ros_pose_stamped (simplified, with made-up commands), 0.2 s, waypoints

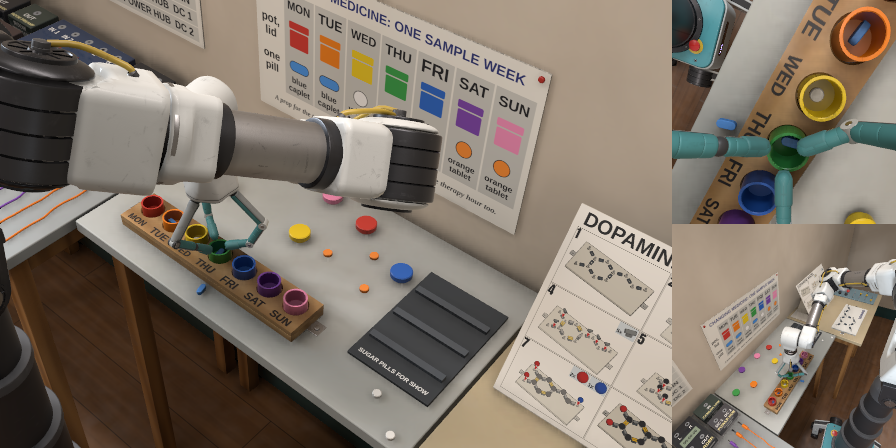R 396 -81 826, 0 0 -100, 99 -17 0, 25, tips 0 -19 167, 17 9 167, -17 9 167. Base. Camera -352 -718 1805, 64 36 -68, 51 -86 2
pose: {position: {x: 0.3955, y: -0.0808, z: 0.8257}, orientation: {x: 0.763, y: 0.646, z: 0.000, w: 0.000}}
gripper: {position: 0.0254}
thumb: {thumb_x: 0.0000, thumb_y: -0.0192, thumb_z: 0.1675}
index: {index_x: 0.0165, index_y: 0.0095, index_z: 0.1673}
middle: {middle_x: -0.0167, middle_y: 0.0093, middle_z: 0.1672}
base: {forward: 0.0000, left: 0.0000, turn_left: 0.000}

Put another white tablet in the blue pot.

pose: {position: {x: 0.3834, y: -0.1283, z: 0.8356}, orientation: {x: 0.763, y: 0.646, z: 0.000, w: 0.000}}
gripper: {position: 0.0253}
thumb: {thumb_x: 0.0000, thumb_y: -0.0185, thumb_z: 0.1668}
index: {index_x: 0.0162, index_y: 0.0093, index_z: 0.1669}
middle: {middle_x: -0.0165, middle_y: 0.0088, middle_z: 0.1671}
base: {forward: 0.0000, left: -0.0001, turn_left: 0.000}
